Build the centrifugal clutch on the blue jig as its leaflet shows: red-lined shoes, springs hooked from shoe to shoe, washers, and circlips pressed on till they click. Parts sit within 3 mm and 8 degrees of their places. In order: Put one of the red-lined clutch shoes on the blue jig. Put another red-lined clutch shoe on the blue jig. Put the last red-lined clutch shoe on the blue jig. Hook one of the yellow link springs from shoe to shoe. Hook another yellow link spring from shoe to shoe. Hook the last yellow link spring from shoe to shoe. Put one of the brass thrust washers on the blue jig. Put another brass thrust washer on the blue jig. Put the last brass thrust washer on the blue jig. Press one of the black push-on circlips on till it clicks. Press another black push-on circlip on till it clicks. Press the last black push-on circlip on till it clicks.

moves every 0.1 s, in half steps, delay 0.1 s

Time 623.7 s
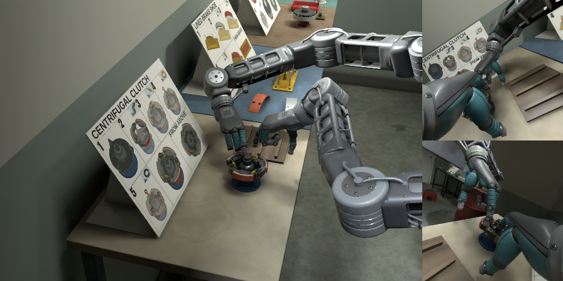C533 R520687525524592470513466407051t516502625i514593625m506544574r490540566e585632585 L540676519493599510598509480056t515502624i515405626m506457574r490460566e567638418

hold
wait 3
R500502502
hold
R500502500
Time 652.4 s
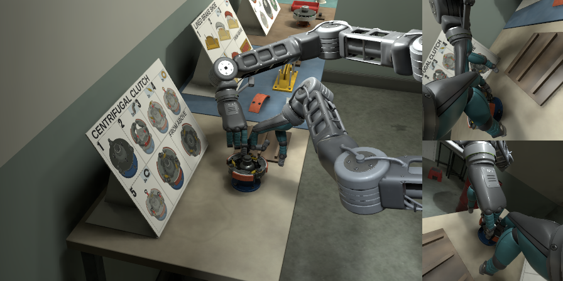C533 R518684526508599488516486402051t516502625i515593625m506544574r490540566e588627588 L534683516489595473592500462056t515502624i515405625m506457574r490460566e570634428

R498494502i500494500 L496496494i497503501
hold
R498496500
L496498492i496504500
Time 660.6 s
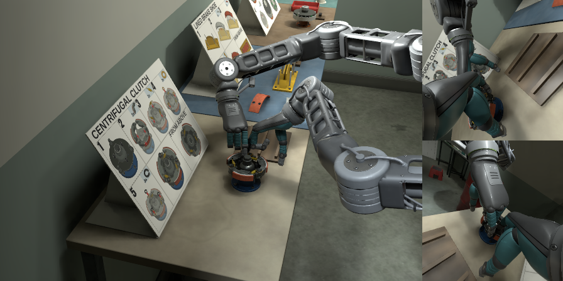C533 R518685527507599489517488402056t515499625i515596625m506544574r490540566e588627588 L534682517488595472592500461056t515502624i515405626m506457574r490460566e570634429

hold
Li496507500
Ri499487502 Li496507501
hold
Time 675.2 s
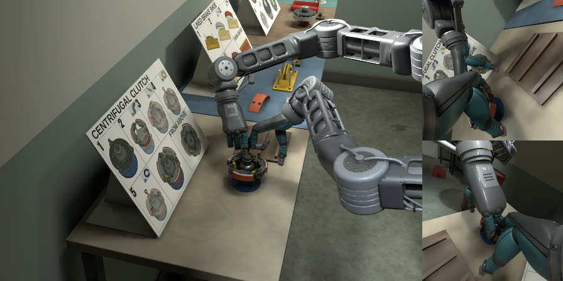C533 R519684526512599499516497401054t515501626i515596626m506545565r489542557e586625587 L534682516488595472592500461056t515502624i515405625m506457574r490460566e570634428

Li496505501
Rm500500499
hold
Li496506500
hold
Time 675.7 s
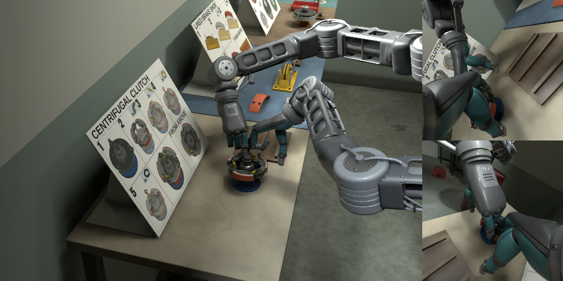C533 R519684526512599499516497401053t515503626i515596626m506545564r489542557e586625587 L534682516488595472592500461056t515502624i515405625m506457574r490460566e570634428

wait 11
Li496505501
hold
hold
hold
hold
hold
Li496505499
hold
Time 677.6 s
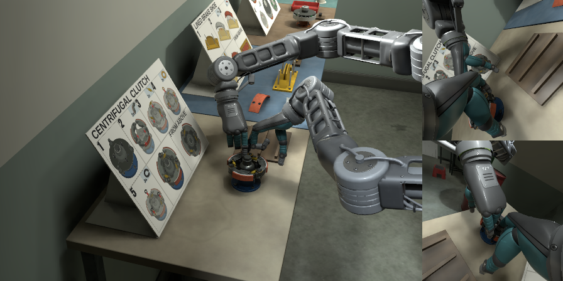C533 R519684526512599499516497401053t515503626i515596626m506545564r489542557e586625587 L534682516488595472592500461056t515502624i515405626m506457574r490460566e570634428

hold
hold
hold
R500504500m500500501
Rr501500501
Rm500499502 Li496506501
hold
Rr500500501
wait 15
Li496506499
hold
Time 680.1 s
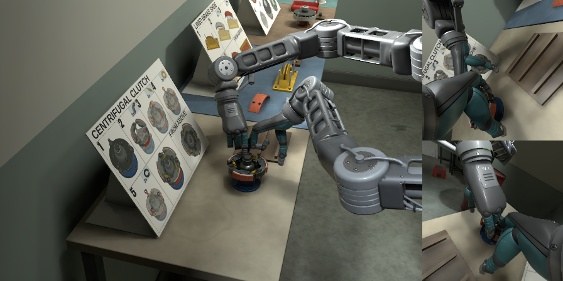C533 R519684526512599499516497401052t515503626i515596626m506544566r490542559e586625587 L534682516488595472592500461056t515502624i515405626m506457574r490460566e570634428

Li495505500
hold
hold
hold
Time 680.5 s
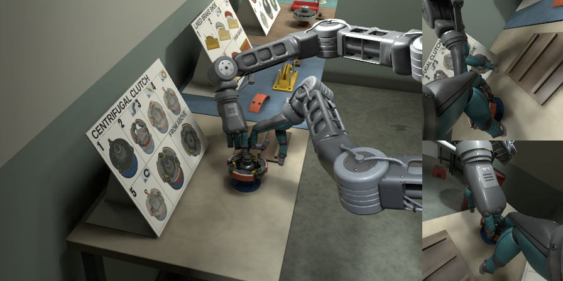C533 R519684526512599499516497401052t515503626i515596626m506544566r490542559e586625587 L534682516488595472592500461056t515502624i515404625m506457574r490460566e570634428

hold
R500502500
hold
Ri500495501
Rt500501500i500494501m500501499r500500499
R500500498m500501498r500500498 Li496506500
Rr500501498
R500500500
R500498500 Li495506500
R498496500
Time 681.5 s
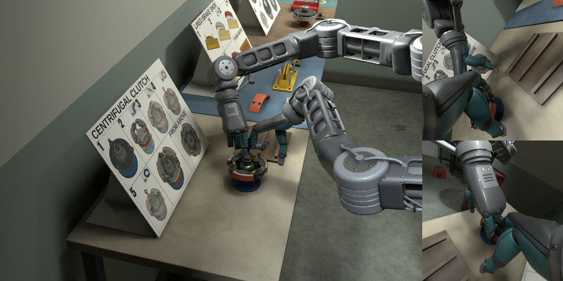C533 R519683526512599499516497401051t515504626i515595627m506545564r490543557e586625587 L534682516488595472592500461056t515502624i515405625m506457574r490460566e570634428

R498494500
R498492498t500497499i500498500m500499502r500499502
R500492498t500493499i500503499m500499507r500499505 Li495507501
R500492496t500490499i500506499m500499508r500499505
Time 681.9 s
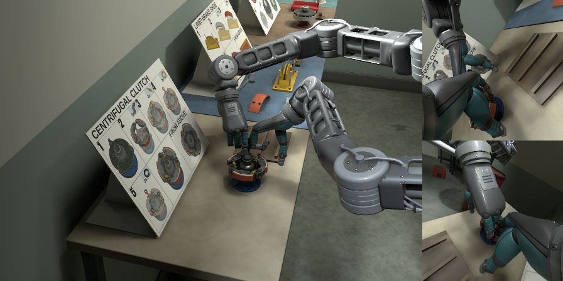C533 R519683526512599500515498401051t515503626i515594627m506544565r490543557e586625587 L534682516488595472592500461056t515502624i515404625m506457574r490460566e570634428

R500494492m500500507r500499506
Rm500500504r500499505
Ri500504499r500499504
hold
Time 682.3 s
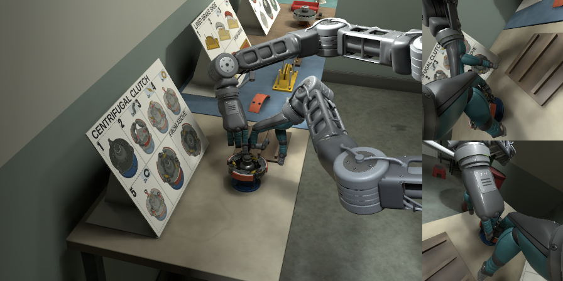C533 R519681526512599500515498401062t515493625i515597626m506544573r490541565e586625587 L534682516488595472592500461055t515502624i514405626m506457574r490460566e570634428

Ri500506498 Li496505500
Ri500507498
hold
R500498494i500508497
R500496496i499509497
R500494496t500503500i500503498 Li497505499
